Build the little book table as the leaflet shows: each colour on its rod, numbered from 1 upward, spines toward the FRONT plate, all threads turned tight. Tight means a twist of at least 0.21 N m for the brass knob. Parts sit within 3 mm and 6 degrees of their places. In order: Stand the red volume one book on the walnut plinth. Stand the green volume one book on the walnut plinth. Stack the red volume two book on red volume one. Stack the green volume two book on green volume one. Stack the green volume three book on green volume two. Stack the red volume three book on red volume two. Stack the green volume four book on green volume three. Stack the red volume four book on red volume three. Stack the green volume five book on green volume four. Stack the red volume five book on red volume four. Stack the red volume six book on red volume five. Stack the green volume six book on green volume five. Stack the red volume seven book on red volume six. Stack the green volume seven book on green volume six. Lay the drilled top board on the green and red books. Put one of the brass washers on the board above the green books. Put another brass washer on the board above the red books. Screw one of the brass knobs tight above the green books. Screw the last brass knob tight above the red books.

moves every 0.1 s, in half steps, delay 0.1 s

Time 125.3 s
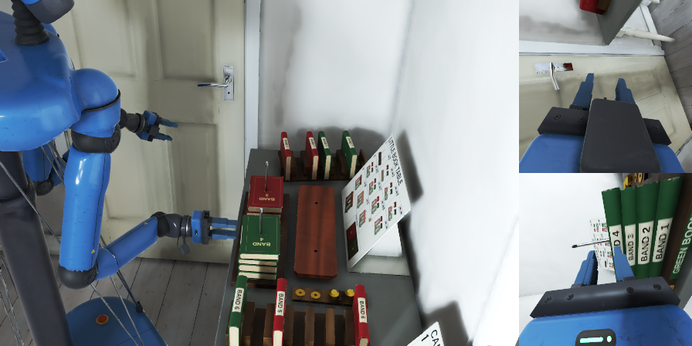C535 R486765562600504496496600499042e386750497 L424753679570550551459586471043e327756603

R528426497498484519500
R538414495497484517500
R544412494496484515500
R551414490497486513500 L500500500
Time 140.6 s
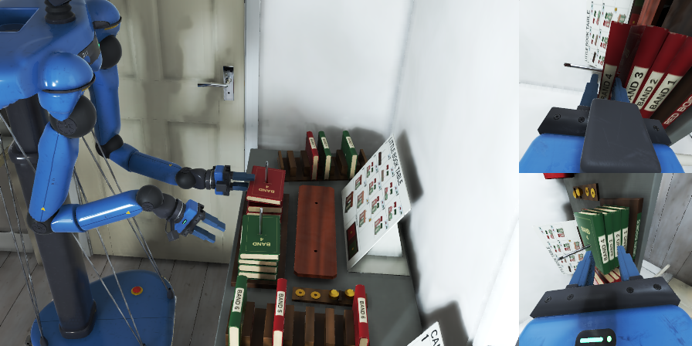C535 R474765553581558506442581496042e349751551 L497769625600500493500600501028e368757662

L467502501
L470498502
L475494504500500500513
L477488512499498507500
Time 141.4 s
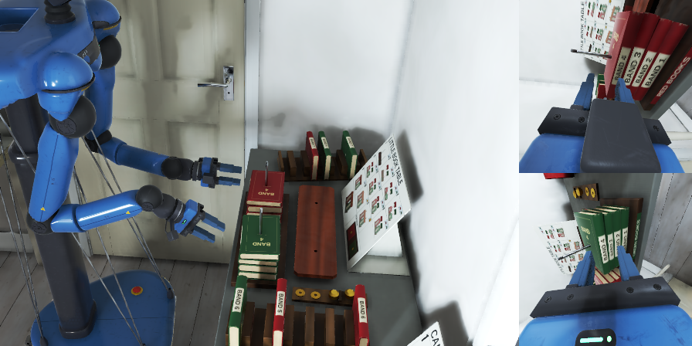C535 R474765553581558506442581496042e349751551 L487766632599514497486599500041e356755668

L489480559500492527500
L487476572500492527500
L485470581502494526500
L483464591502494526500
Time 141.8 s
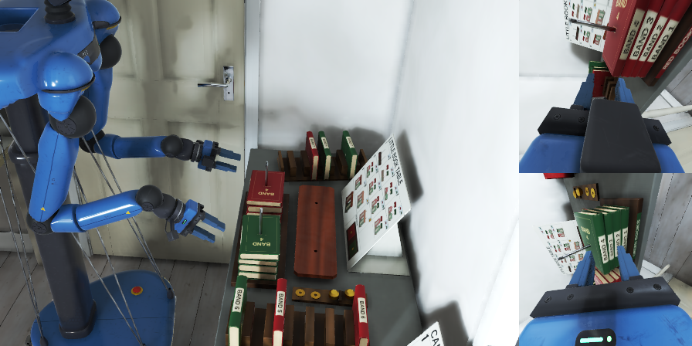C535 R474765553581558506442581496042e349751551 L484759650593536502464593499041e352754664

L483464591501494524500
L483464587499494521500
L487472569501496515500
L492482547501496511500
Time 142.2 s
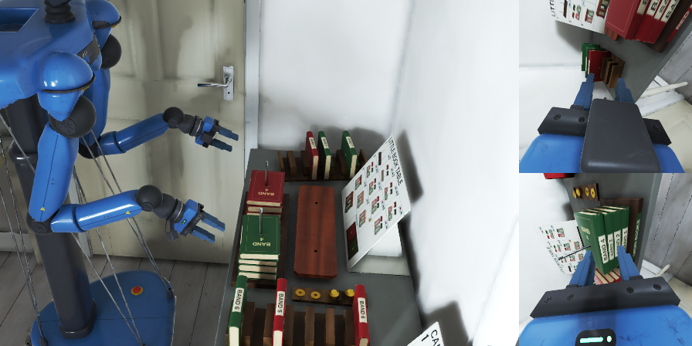C535 R474765553581558506442581496042e349751551 L480753666588548505452588498041e355755656

L496490524
L500498509
L501500502
hold
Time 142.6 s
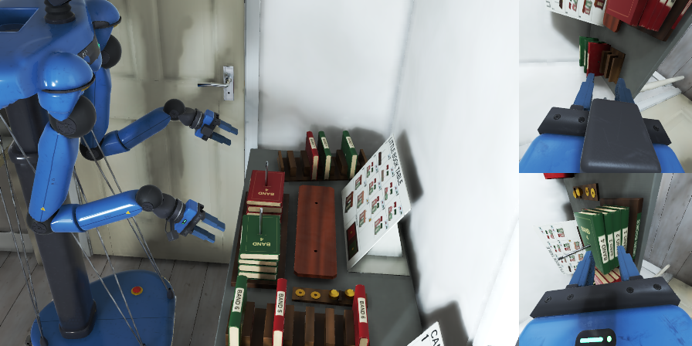C535 R474765553581558506442581496042e349751551 L480752669587550506451587498041e357756655

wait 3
L502502499
hold
L500500500
hold
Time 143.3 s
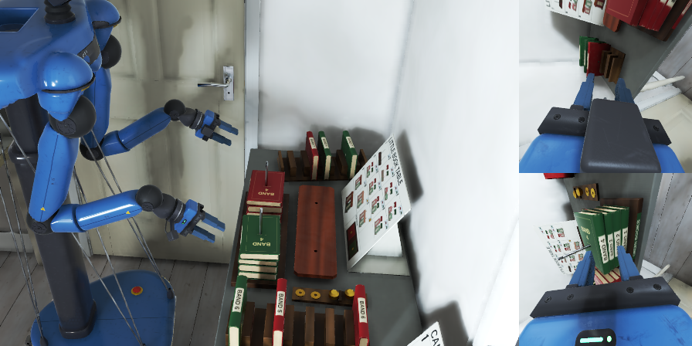C535 R474765553581558506442581496042e349751551 L480752669587549506451587498041e357756655

hold
B500500498
B500501491
B500503481
B500506470
B500508460
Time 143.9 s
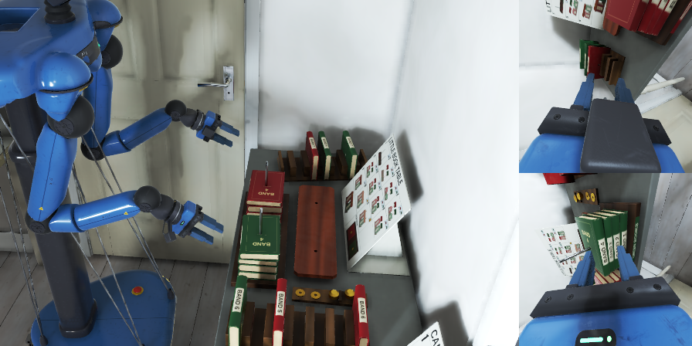C535 R472765549581558502442581499042e346751553 L483752665587549503450587500041e360756656

B499509451
B499510443
B500512436
B501513430
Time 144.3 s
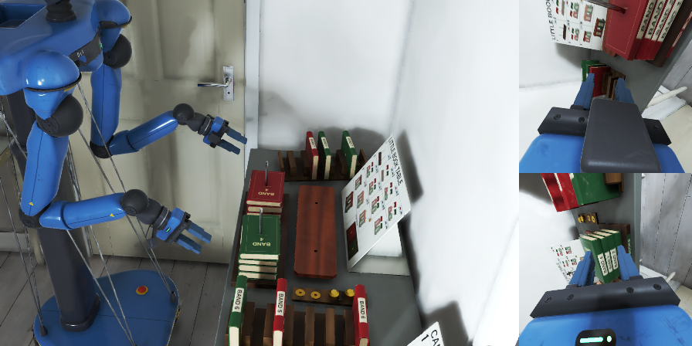C535 R462765537581558489442581508042e338751561 L491752649586549488451587508041e369756660

B500513426
B500514424
B500514423
B500514424
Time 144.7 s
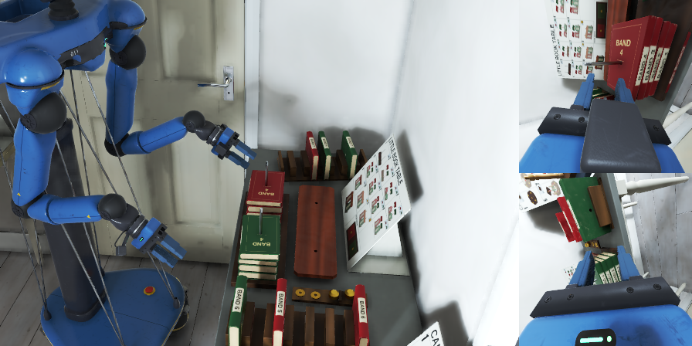C535 R444765521576558471446581521042e328751573 L498752624581550469454587519041e382756663

B500513427
B500512432
B500511437
B500510444
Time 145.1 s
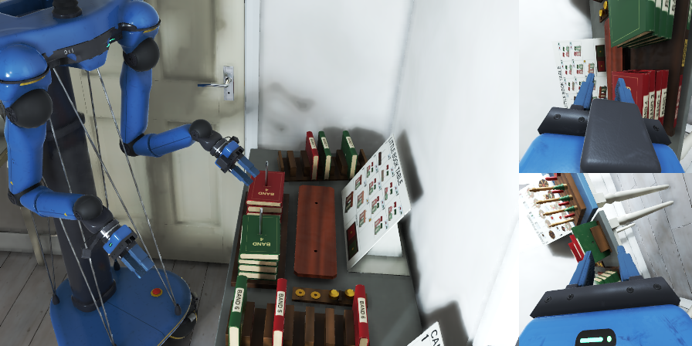C535 R424765511568558455452581532042e323751586 L499752599572550452459587528041e394756663

B500509452
B500507462
B500505472
B500503483
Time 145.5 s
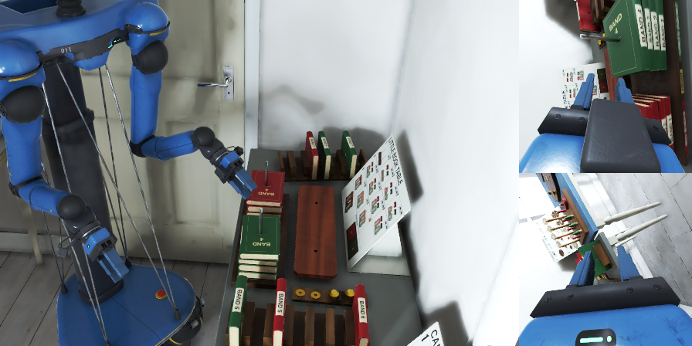C535 R411765507561558446457581539042e321751594 L497752584565550443464587534041e401756661

hold
hold
L501500502 B500500500
L512498510502498504500
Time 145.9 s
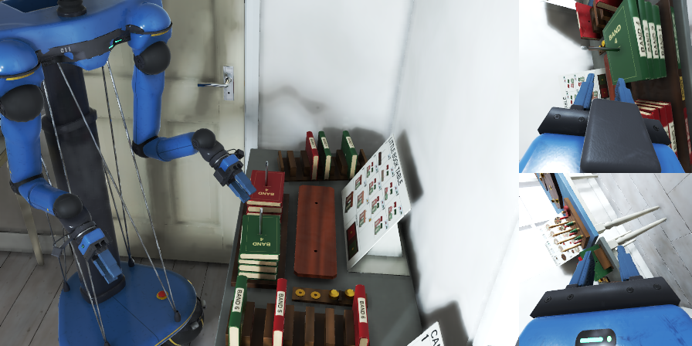C535 R408765506560558445457581540042e321751595 L496752581564550441464587534041e402756661

L527496522504494507500
L551494539504490513500
L567494554505486520500
L575492565507484523500
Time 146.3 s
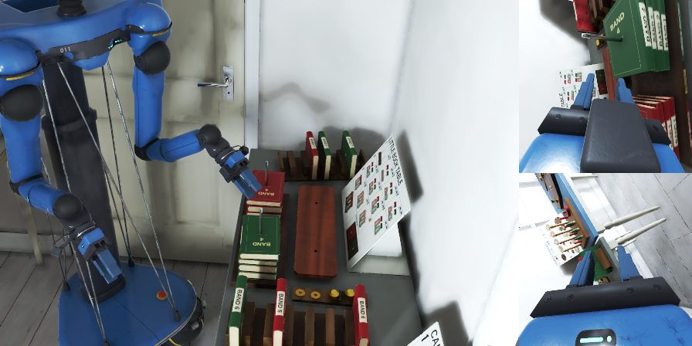C535 R408765506560558445457581540042e321751595 L505751588563556446456583534041e409757653

L578492571509482522500
L578496575509482522500
L573498580510482524500
L570498581510482524500
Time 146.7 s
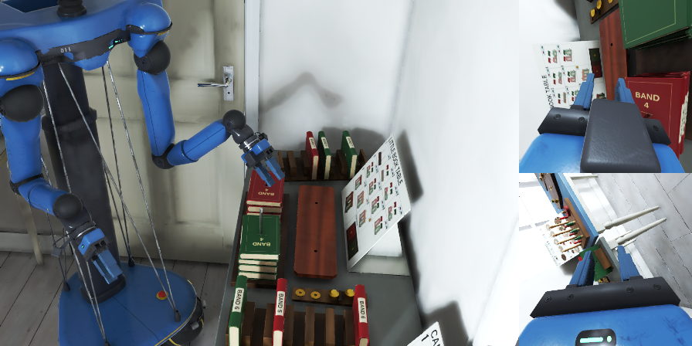C535 R408765506560558445457581540042e321751595 L522750604558570458438571532041e429757646

L568500582510482524500
L565504586510482524500
L562506588510482524500
L558506589510482524500
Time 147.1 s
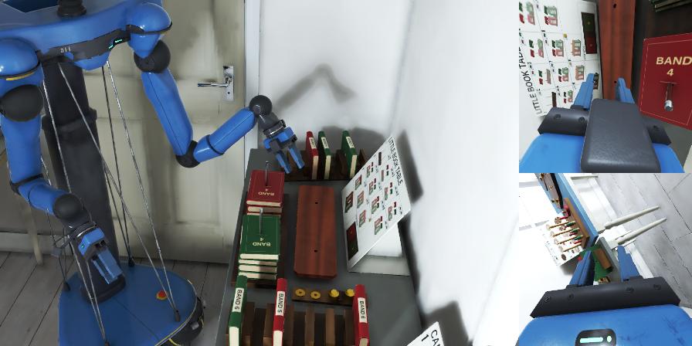C535 R409765506560558445457581540042e321751595 L537751623548582470422556527041e449752646

L554508591509482522500
L551510593509482522500
L546512593509482522500
L544514597509484522500
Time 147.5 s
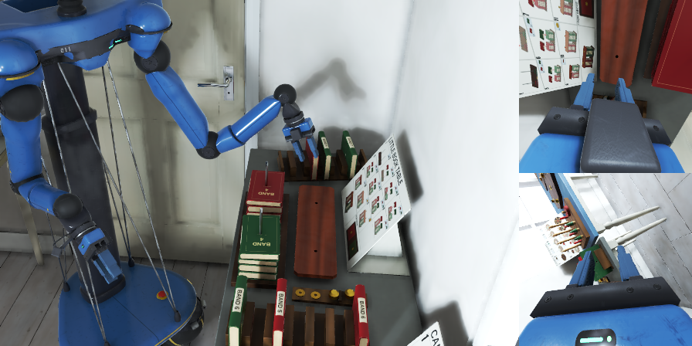C535 R408765506560558445457581540042e321751595 L550753646534592482409537518041e465745652

L542514598509484522500
L538516598509482522500
L536518598508484521500
L534520599508484521500
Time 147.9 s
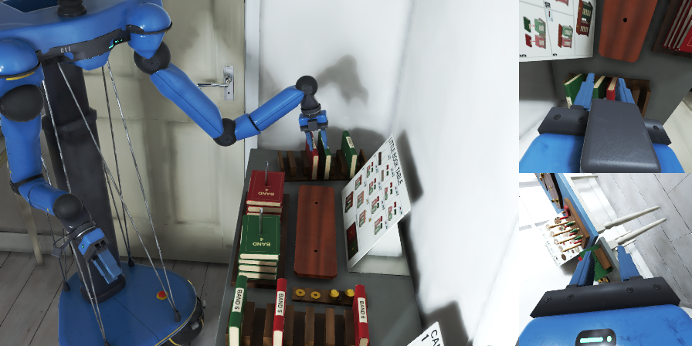C535 R409765506560558445457581540042e321751595 L558757665520597490403521509041e478735660

L529520599508484521500
L525522595508486521500
L523520587508486516500
L517514565506490513500
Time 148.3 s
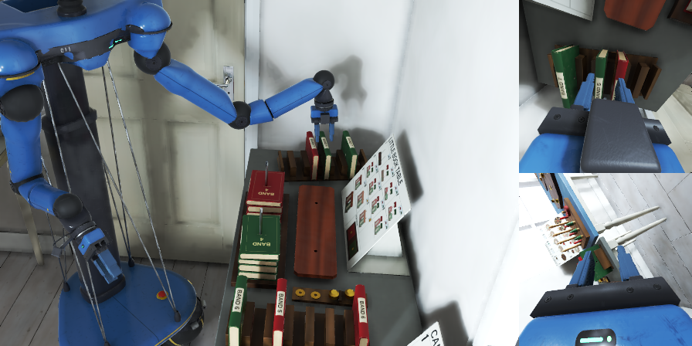C535 R409765506560558445457581540042e321751595 L565762689503600498400503497041e488721669

L510508542505494506500
L505504520504496503500
hold
hold
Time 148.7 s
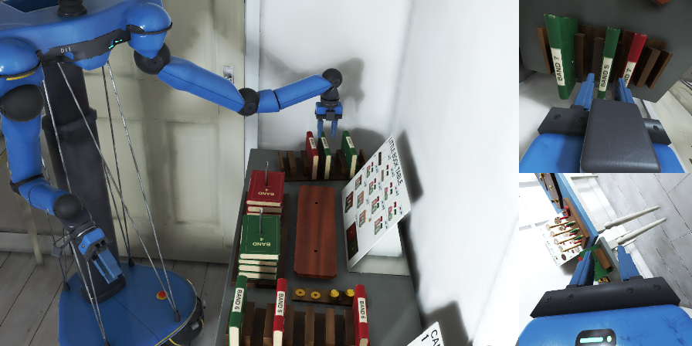C535 R408765506560558445457581540042e321751595 L566763695499600500400499494041e491716671

hold
L500516504
L498532510
L498548510
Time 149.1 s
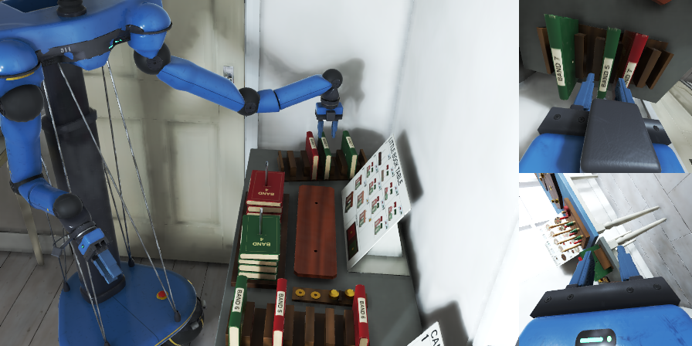C535 R408765506560558445457581540042e321751595 L566767695500600500400500494041e491717672

L499556507
L500548504
L501532502
L500516500501498497500
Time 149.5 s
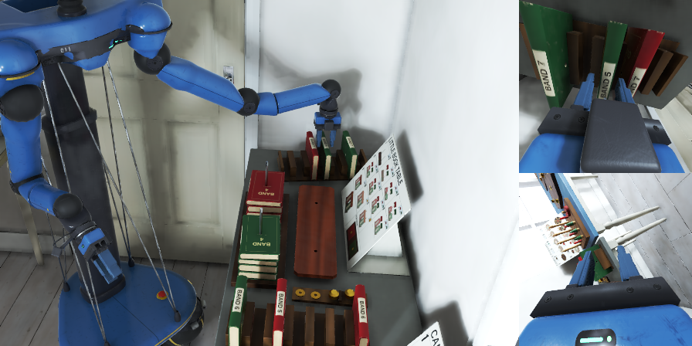C535 R409765506560558445457581540042e321751595 L566776696500600500400500494041e490717672

hold
L498500501500500500500
L500500500
L500500500500500500460
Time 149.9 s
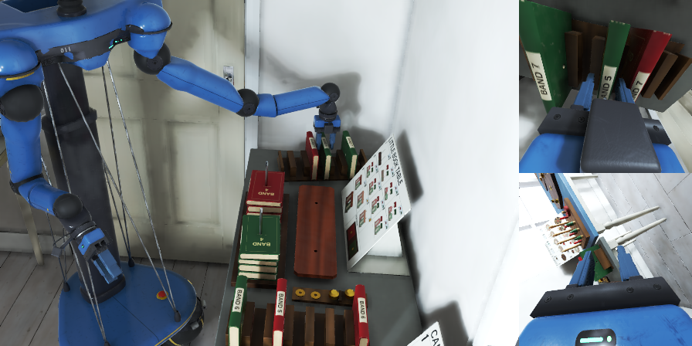C535 R408765506560558445457581540042e321751595 L566778696500600500400500493041e490717672

hold
hold
hold
hold
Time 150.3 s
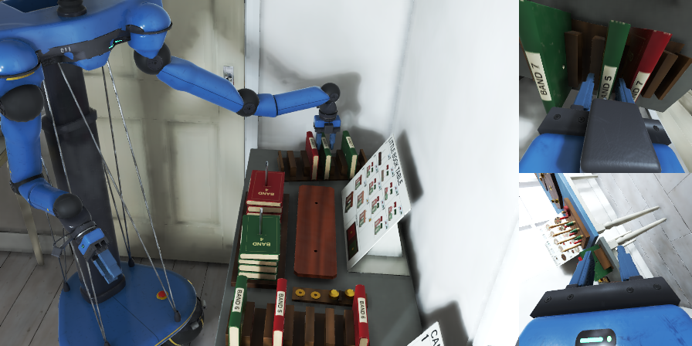C535 R409765506560558445457581540042e321751595 L566778696500600500400500493030e490718672

hold
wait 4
L500494500
L500488500
L500472500
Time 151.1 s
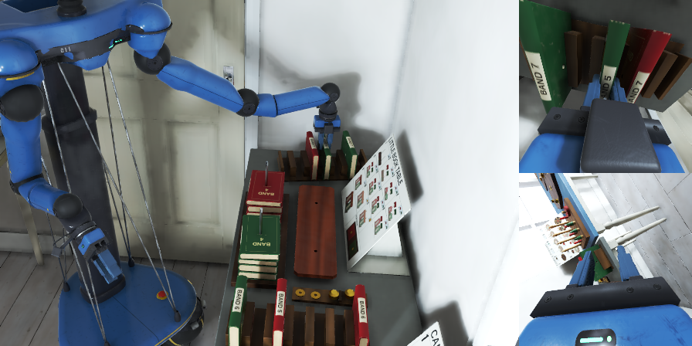C535 R409765506560558445457581540042e321751595 L566777696500600500400500493022e490718672

L500450500
L497428499502500495500
L493412499503500487500
L487410497501500479500
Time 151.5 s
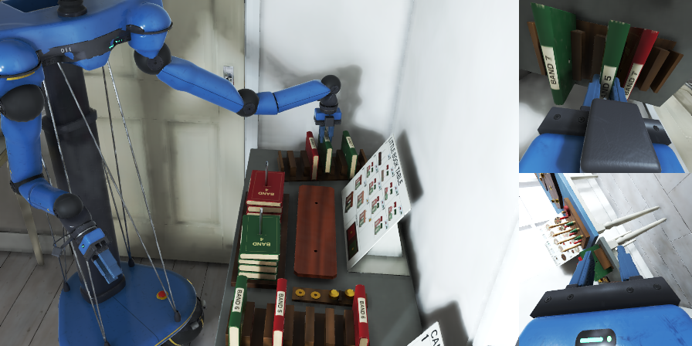C535 R409765506560558445457581540042e321751595 L566763696505600501400505493022e488720671

L481414494501500470500
L475426481502502468500
L469446460501502470500
L463464436500502473500
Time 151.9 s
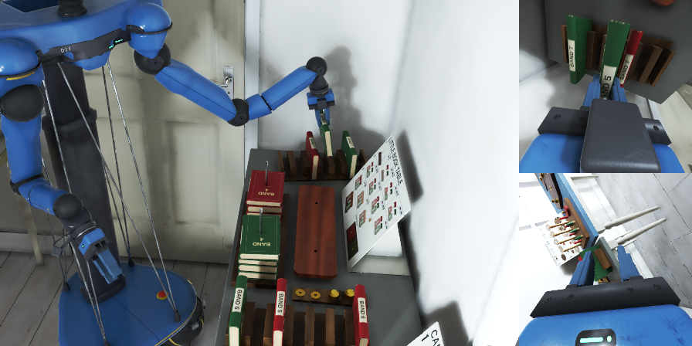C535 R409765506560558445457581540042e321751595 L561748693525597502403525494022e479731669

L461478417500502473500
L456486408500502473500
L454488404500504473500
L457488405498504474500
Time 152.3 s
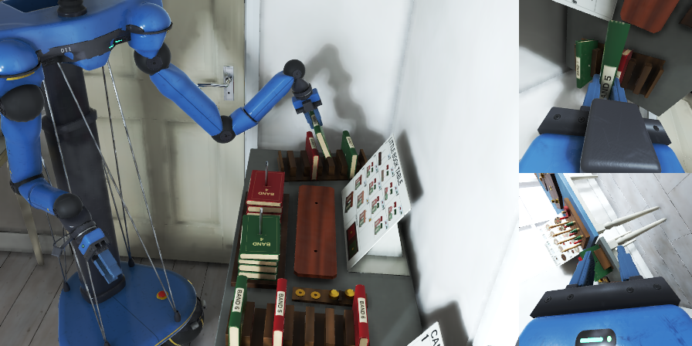C535 R409765506560558445457581540042e321751595 L551743673547588502412547496022e465744659

L455490406498502474500
L455490406500502473500
L455490406500504473500
L455492406498504474500
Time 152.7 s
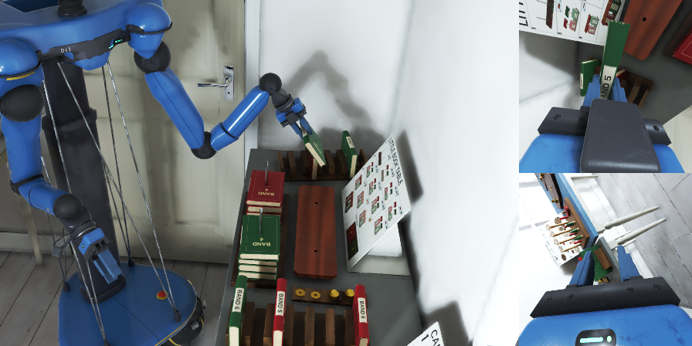C535 R409765506560558445457581540042e321751595 L542741655562579501421562497022e448753650

L455492406498504474500
L455492406500504473500
L454494407499504471500
L454496407499504471500
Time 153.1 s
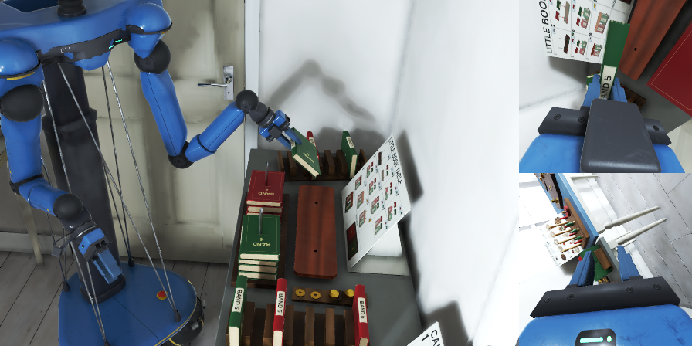C535 R409765506560558445457581540042e321751595 L532740633576565499435576499022e428757646

L454496407500504473500
L454496407498504474500
L454498409498504474500
L454500407500504473500
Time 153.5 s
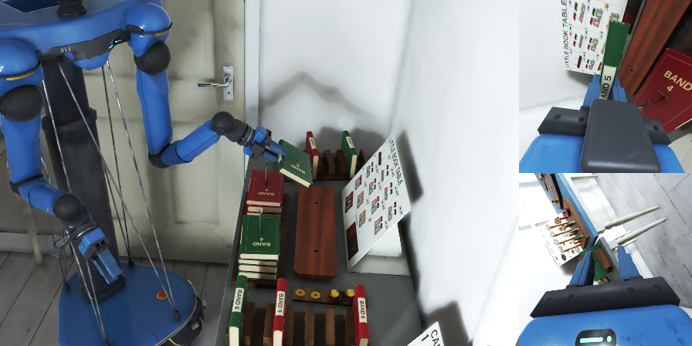C535 R408765506560558445457581540042e321751595 L522739613588547497452588499022e415758651

L454500407500504473500
L454502407498504474500
L454502407498504474500
L454502407500504473500
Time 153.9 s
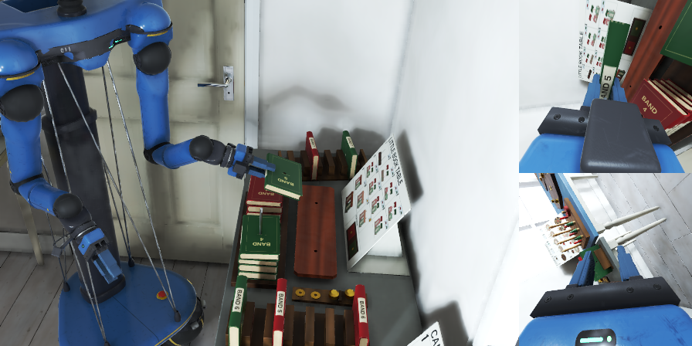C535 R409765506560558445457581540042e321751595 L511740592596529495471596500022e414758654

L454502407501504475500
L455504411501502475500
L457506414501502475500
L464504428501502479500
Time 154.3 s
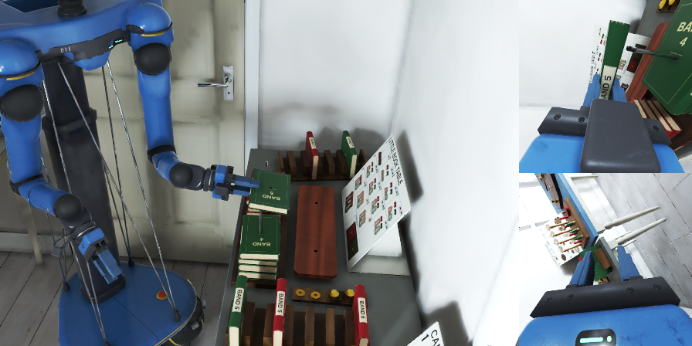C535 R409765506560558445457581540042e321751595 L501741572599509493491600500022e418758647

L476502452500502487500
L487500475498502492500
L496498493
L500498500
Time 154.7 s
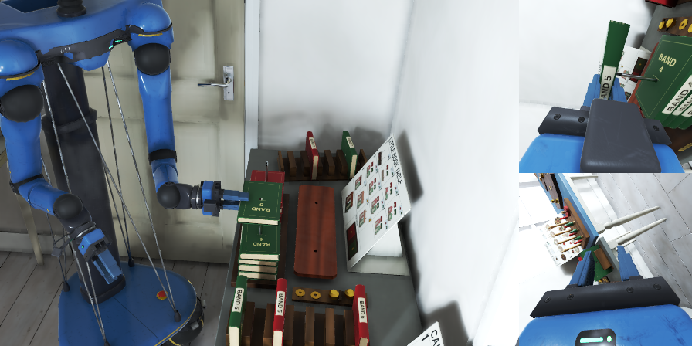C535 R409765506560558445457581540042e321751595 L496742562600500492500600500022e419758643

hold
hold
L500498500501500497500
hold
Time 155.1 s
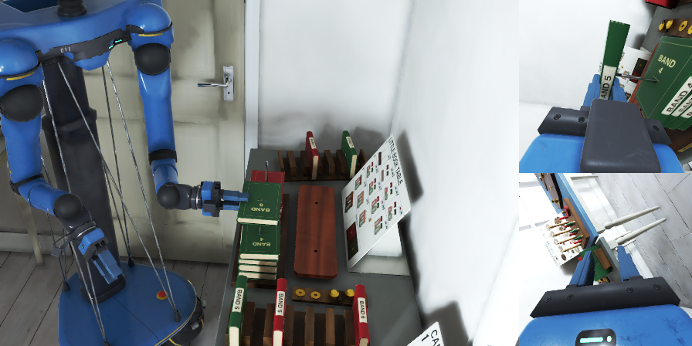C535 R409765506560558445457581540042e321751595 L496742562600500492500600500022e419758643

L502500499499498498500
L504502500
L504504500
L500508500
